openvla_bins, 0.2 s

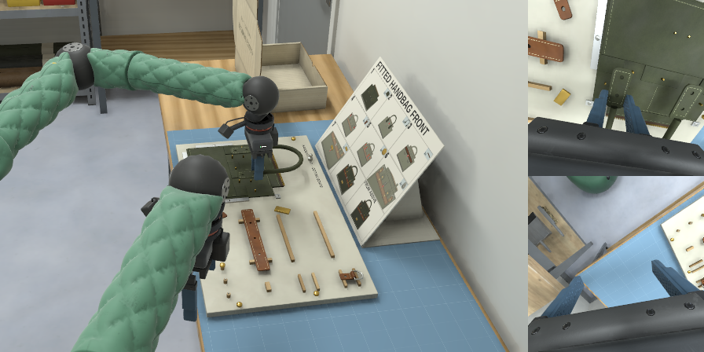R -104 182 1208, -4 81 58, 18 -56 81, 110. L -17 -12 1799, -4 82 58, -19 -57 80, 27. Base. Camera 1101, 4 -81 -58

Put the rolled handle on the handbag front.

128 128 128 128 128 128 255 124 128 141 128 128 128 0 128 128 128
